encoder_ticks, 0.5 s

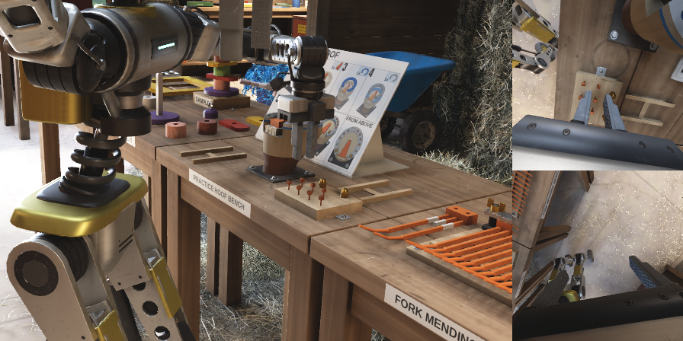R joints -5 126 27 94 -51 104 -161, 352 -381 383, 0 0 -100, 0 -100 0, 110. L joints 66 67 -69 132 -97 96 19, 321 244 98, 0 1 -100, 69 72 0, 22. Torso joints 425. Base. Camera 519 -1034 452, -22 93 -29, 97 24 4
1987,3487,2352,3112,1465,3229,216,110,2804,2814,1263,3555,942,3136,2266,22,425,0,0,2048

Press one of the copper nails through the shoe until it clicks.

1987,3487,2352,3112,1465,3230,216,110,2788,2816,1255,3553,923,3118,2261,22,425,0,0,2048
